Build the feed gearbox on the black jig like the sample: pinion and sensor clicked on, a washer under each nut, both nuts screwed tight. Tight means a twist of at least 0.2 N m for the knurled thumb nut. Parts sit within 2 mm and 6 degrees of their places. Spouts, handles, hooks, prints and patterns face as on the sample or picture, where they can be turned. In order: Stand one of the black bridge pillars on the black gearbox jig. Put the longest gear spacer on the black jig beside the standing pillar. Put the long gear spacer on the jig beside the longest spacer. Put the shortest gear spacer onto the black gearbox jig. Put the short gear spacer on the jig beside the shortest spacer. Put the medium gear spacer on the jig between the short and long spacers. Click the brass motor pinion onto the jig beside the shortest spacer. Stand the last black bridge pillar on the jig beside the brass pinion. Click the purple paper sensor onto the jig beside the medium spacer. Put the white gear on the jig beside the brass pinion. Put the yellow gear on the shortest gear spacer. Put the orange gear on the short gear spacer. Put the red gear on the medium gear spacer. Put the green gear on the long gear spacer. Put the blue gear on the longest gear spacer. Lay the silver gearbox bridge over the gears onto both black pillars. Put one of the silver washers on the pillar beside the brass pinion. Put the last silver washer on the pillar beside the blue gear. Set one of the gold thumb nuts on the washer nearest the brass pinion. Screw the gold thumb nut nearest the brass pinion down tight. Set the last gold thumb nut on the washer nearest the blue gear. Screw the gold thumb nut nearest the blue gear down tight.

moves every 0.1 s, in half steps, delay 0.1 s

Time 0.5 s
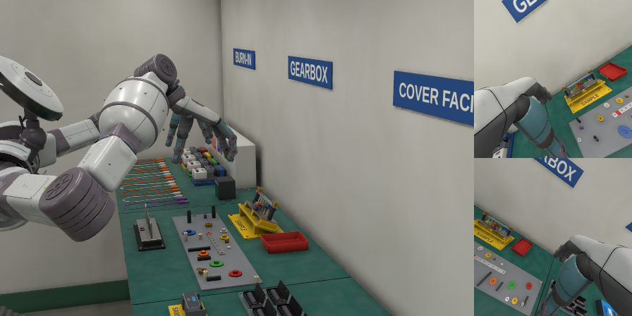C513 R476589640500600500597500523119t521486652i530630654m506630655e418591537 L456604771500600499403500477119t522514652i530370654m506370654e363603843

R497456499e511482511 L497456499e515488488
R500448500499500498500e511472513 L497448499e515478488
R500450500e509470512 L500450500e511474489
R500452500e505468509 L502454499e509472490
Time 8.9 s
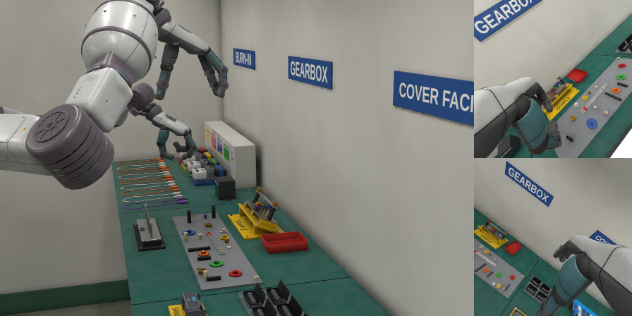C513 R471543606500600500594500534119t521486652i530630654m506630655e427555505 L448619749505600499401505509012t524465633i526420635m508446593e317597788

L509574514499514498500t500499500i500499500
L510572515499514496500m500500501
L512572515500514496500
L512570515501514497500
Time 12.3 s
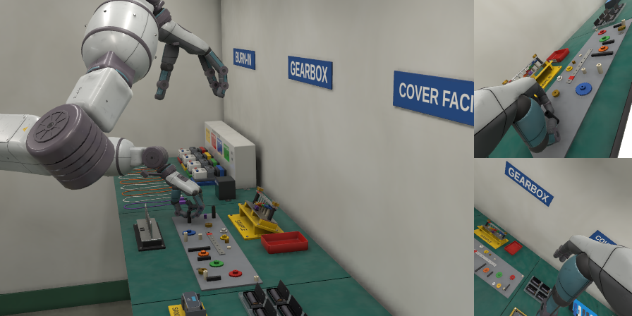C513 R471543606500600500594500534119t521486652i530630654m506630655e427555505 L455672758509600497406509532001t524459634i527428636m508446593e315615781

Lt500498498i500503498m500500497
Lt501496497i501505497m500501496
Lt501496498m500500496
L500492500t501495498i501505498m500500496
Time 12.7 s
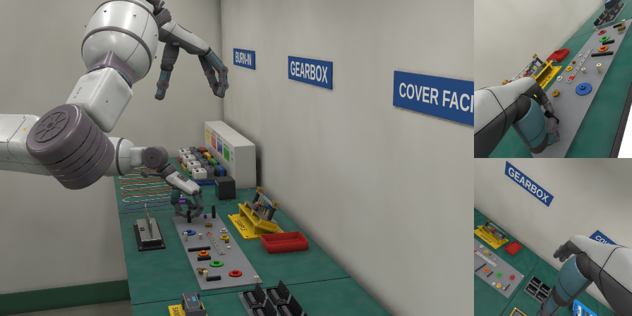C513 R471543606500600500594500534119t521486652i530630654m506630655e427555505 L455672758509600497406509532000t524458632i527429634m508446589e315615781

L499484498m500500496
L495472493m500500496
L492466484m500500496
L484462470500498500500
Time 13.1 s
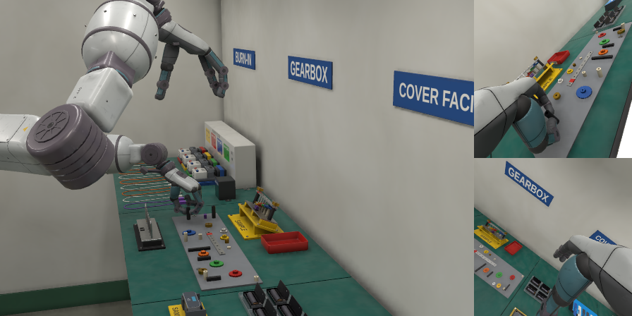C513 R471543606500600500594500534119t521486652i530630654m506630655e427555505 L454668757509600497406509532000t524458632i527429635m509446585e314614782

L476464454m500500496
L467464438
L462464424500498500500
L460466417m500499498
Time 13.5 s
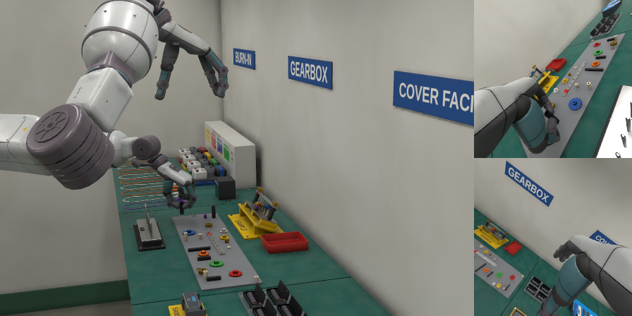C513 R471543606500600500594500534119t521486652i530630654m506630655e427555505 L449660746509600498405510531000t524458632i527429635m509446580e311611783

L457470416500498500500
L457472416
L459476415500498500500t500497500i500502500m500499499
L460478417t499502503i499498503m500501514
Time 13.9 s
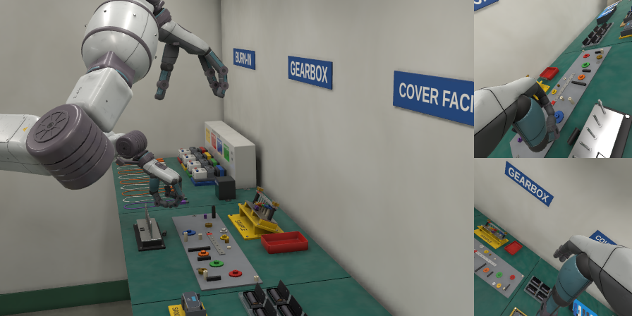C513 R471543606500600500594500534119t521486652i530630654m506630655e427555505 L440653727510600498405510530000t525454631i528433633m509445579e307611784

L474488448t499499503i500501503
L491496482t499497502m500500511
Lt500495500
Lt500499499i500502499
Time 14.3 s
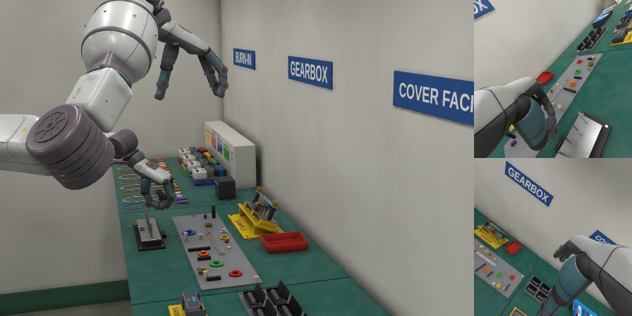C513 R471543606500600500594500534119t521486652i530630654m506630655e427555505 L435651718510599498405510529000t524452634i528434636m509446592e307613783

L500500500
L499500503500504500500t500508502i499493500
L500502506500510500500t500518502i497480501
L501506513499518503500t500523501i497474501
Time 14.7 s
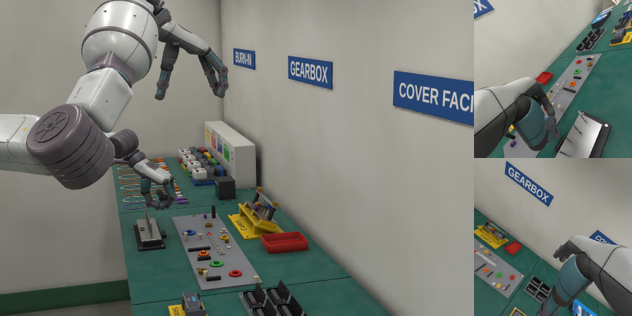C513 R471543606500600500594500534119t521486652i530630654m506630655e427555505 L435651718510600498405510531000t524456634i527430636m509446593e307613783

L499508515497526503500
L500510517495534504500t500509500
L502514516496538506500
L502514516497538508500
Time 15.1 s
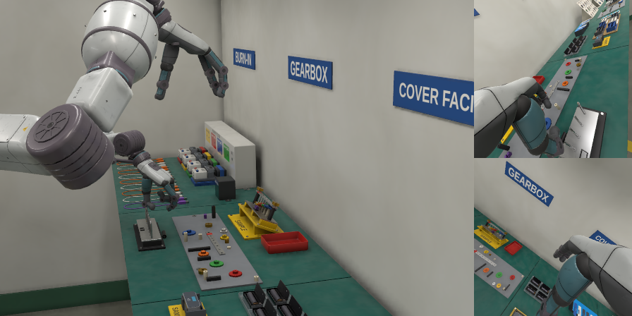C513 R471543606500600500594500534119t521486652i530630654m506630655e427555505 L435653721506600494414508550029t524476635i525407637m509446593e307610785

L501514513497538508500t500501500
L502516510498538507500
L502516512498538507500
L502516510498538507500
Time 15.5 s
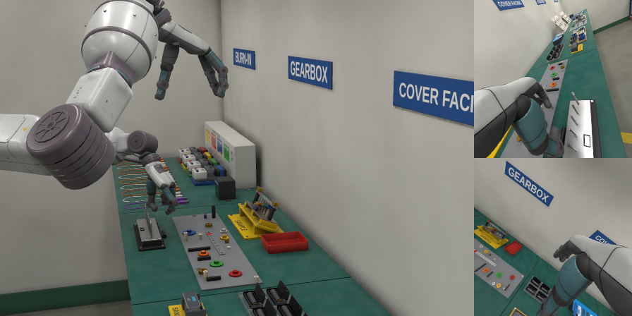C513 R471543606500600500594500534119t521486652i530630654m506630655e427555505 L435657725499600492433505574031t524477635i525407637m509446593e314610783

L502516510500538506500
L502516510500538506500
L503518507501538508500
L502520506501538508500
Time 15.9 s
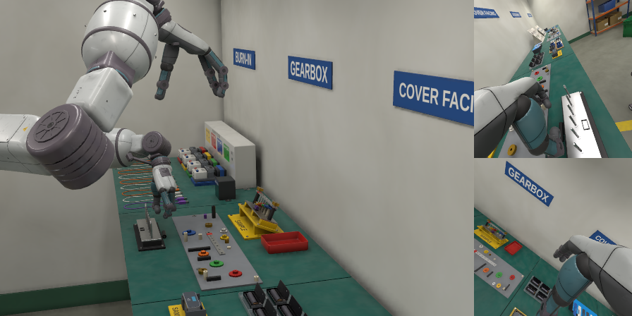C513 R471543606500600500594500534119t521486652i530630654m506630655e427555505 L435660727493599493454503589031t524477635i525407637m509446593e321612781

L501522504503536507500
L501518502502530506500
L503518501501522504500
L501520502501512504500
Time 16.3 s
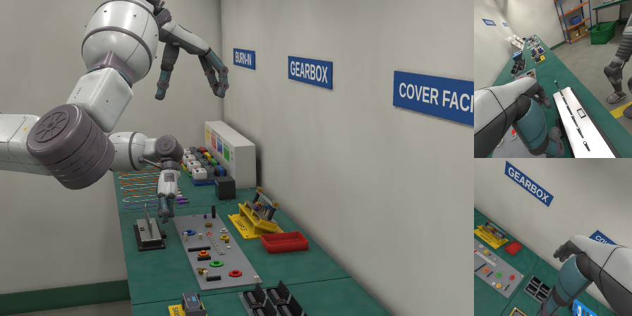C513 R471543606500600500594500534119t521486652i530630654m506630655e427555505 L435665728487599496478501598031t524477635i525407637m509446593e332614777

L499520498
L500512500502500499500
hold
hold
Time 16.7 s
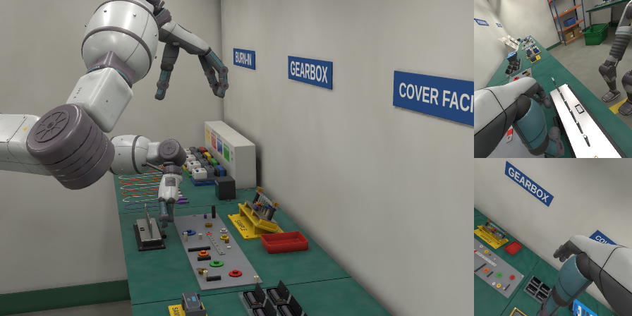C513 R471543606500600500594500534119t521486652i530630654m506630655e427555505 L435668727486599497480500598031t524477635i525407637m509446593e333615776

hold
L500494500
L500488500
L501498504
L502518506500498500500e500498500
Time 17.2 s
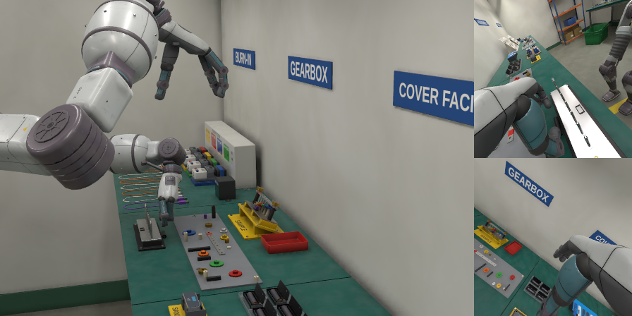C513 R471543606500600500594500534119t521486652i530630654m506630655e427555505 L435666727487599497480500598031t524477635i525407637m509446593e333615776

L501534504
L501538504501498502500
L500534500501498502500
L500520500
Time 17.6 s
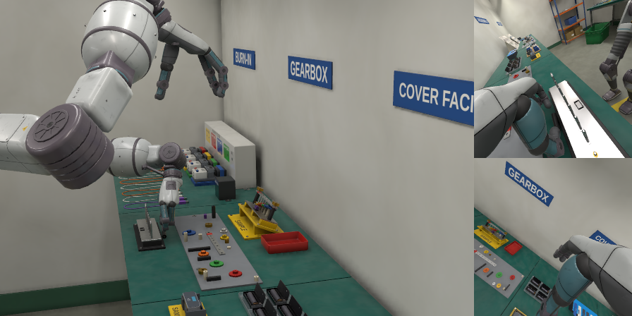C513 R471543606500600500594500534119t521486652i530630654m506630655e427555505 L435672728486599497479500598031t524477635i525407637m509446593e333616775

L500508500
hold
hold
hold
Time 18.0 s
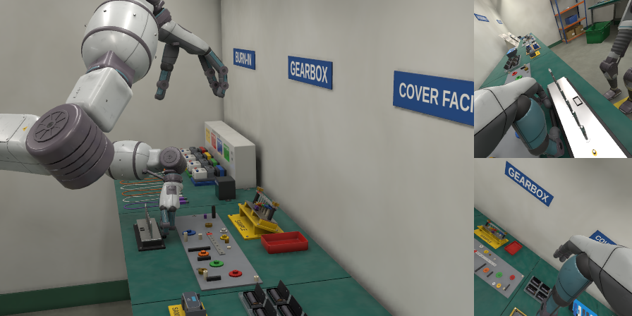C513 R471543606500600500594500534119t521486652i530630654m506630655e427555505 L435675729486599497478500598031t524477635i525407637m509446593e333617775

L500502500
L499506498
L499508498
L500508500
L500508500
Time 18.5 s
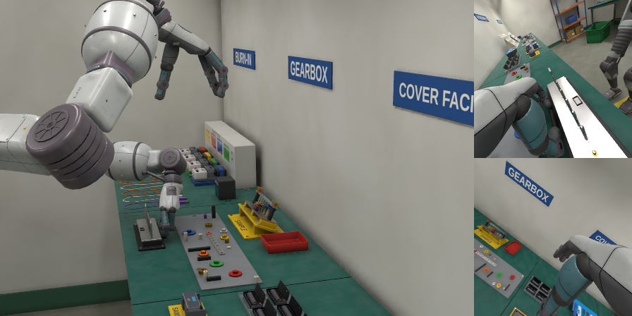C513 R471543606500600500594500534119t521486652i530630654m506630655e427555505 L435676728486599497478499598031t524477635i525407637m509446593e333617774

L500508500
L500508500
L500500500
hold
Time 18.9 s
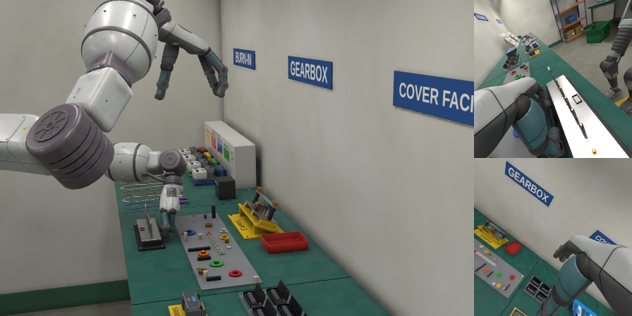C513 R471543606500600500594500534119t521486652i530630654m506630655e427555505 L435678728486599497478499598031t524477635i525407636m509446593e333618774

hold
hold
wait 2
L500500500499500498500
L499502498500500494500
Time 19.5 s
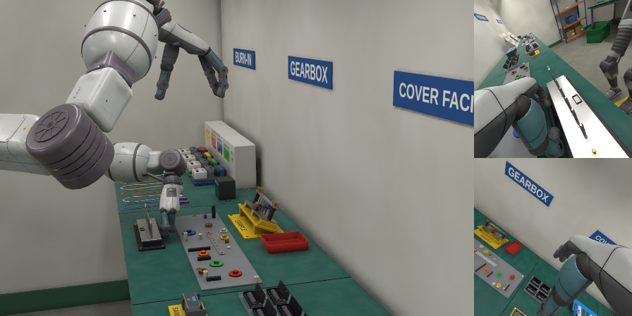C513 R471543606500600500594500534119t521486652i530630654m506630655e427555505 L435677728486599497478500598031t524477635i525407636m509446593e333618774

L499504498501500491500
L500504500503500490500
L499504503503500492500
Li499499500
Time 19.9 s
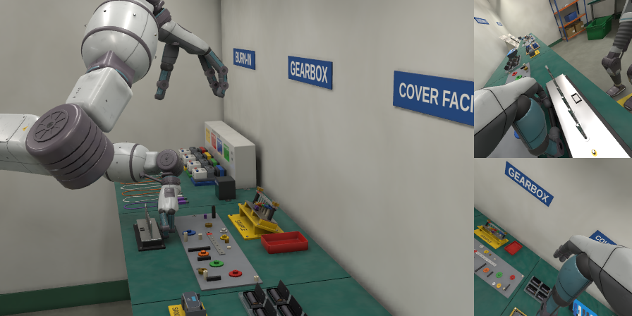C513 R471543606500600500594500534119t521486652i530630654m506630655e427555505 L436678728492600499479500598031t524477635i525407636m509446593e331618775

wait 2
Li500499501
Lt500499498i500501499
Lt500495498i501505498
Li501505499
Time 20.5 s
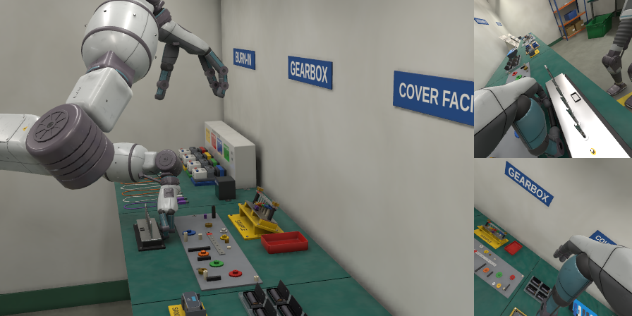C513 R471543606500600500594500534119t521486652i530630654m506630655e427555505 L435678728493600499479500598030t524477634i524407636m509446593e330618775

Lt500496500i500504500
Lt500502500i500501500
Lt501500500i500503499m500500499
Lt501497499i501505498m500500496
Li501505498
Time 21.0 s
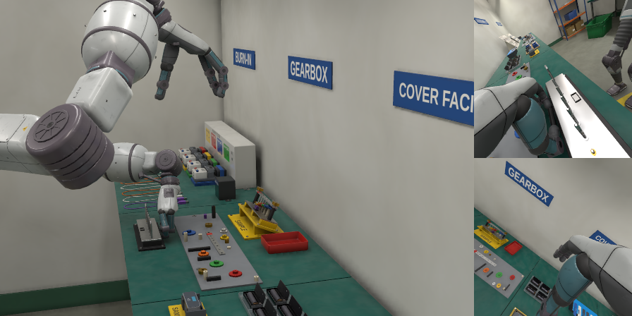C513 R471543606500600500594500534119t521486652i530630654m506630655e427555505 L435678728493600499478500598026t524474633i525411635m509446593e330618775

Lt500495499i501505499m500500496
Lm500500496
Lm500500496
Li501505499m500500496
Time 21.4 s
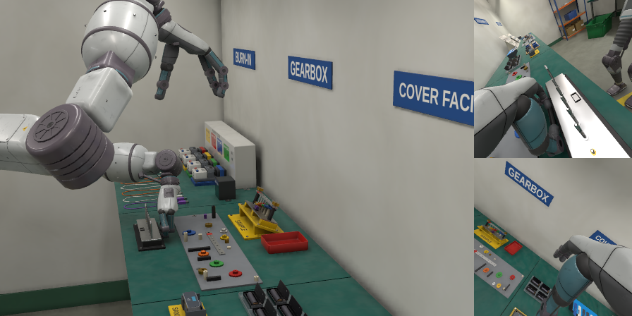C513 R471543606500600500594500534119t521486652i530630654m506630655e427555505 L435678728493600499479500598024t525473633i525412635m509445586e330618775

Lm500500496
hold
L500494500m500500496
L500484500
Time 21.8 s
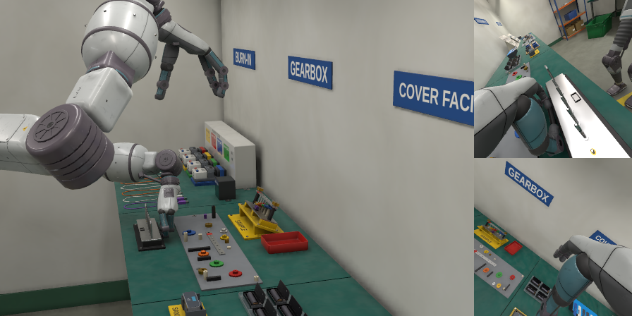C513 R471543606500600500594500534119t521486652i530630654m506630655e427555505 L435678728493600499478500598024t525472633i525412635m509445582e330618775

L500468500t500497499i500504499m500499497
L503456503t500499499i500502500m500499499
L518462519500502500500m500500502
L535480536500504500500m500501504
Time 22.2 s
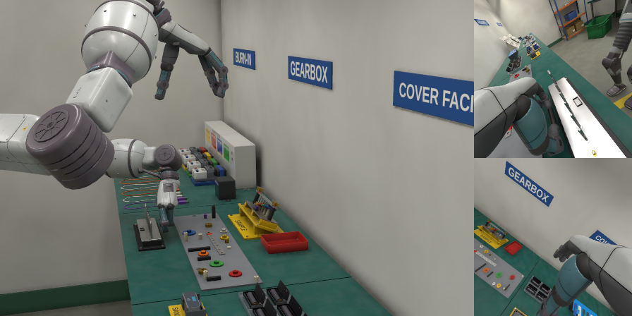C513 R471543606500600500594500534119t521486652i530630654m506630655e427555505 L436672729493600499479499598024t525472633i525413635m509445579e330616776

L547502550498504501500m500501504
L555516558498506501500m500500503
L554524556500506500500i500503499
L550522552502506499500t499498499m500499500e552490480
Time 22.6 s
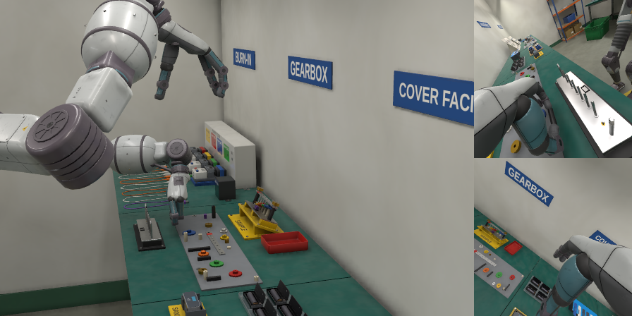C513 R471543606500600500594500534119t521486652i530630654m506630655e427555505 L445671739493600498482501598023t525472633i525412635m509446583e339615774

L537516541t500498499i501504499m500500498e544488485
L526508529501502497500t500497499m500500497
L515504516i501505499m500500497
Lt500498499i500503499
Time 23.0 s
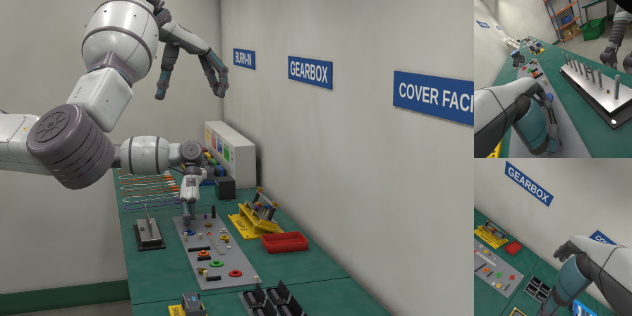C513 R471543606500600500594500534119t521486652i530630654m506630655e427555505 L453674748493600498485501599023t524472633i526412635m509445582e348613770

Lt500500499i500502499
Lm500500502
Lm500500503
L500504500i500502500m500500503
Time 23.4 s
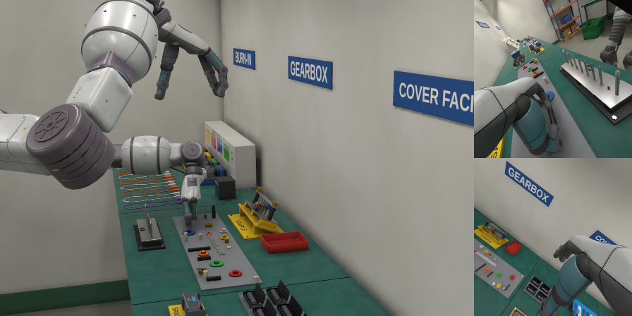C513 R471543606500600500594500534119t521486652i530630654m506630655e427555505 L454674749494600498485501599024t524473633i525413635m509445581e349613770

L500506500
L500508500
L500506500t500499500m500500501
L500506500
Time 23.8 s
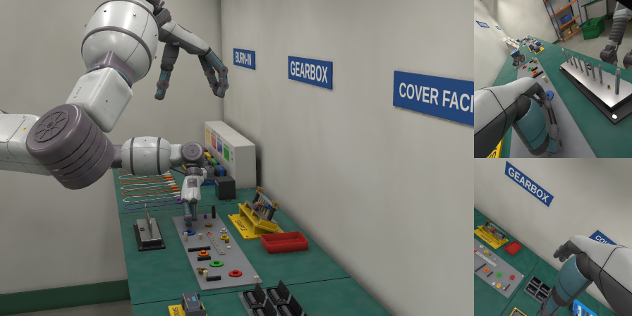C513 R471543606500600500594500534119t521486652i530630654m506630655e427555505 L454675749494600499485500599024t524473633i525413635m509445583e349614769

L500500500t500498500i500503499
Lm500500499
hold
hold
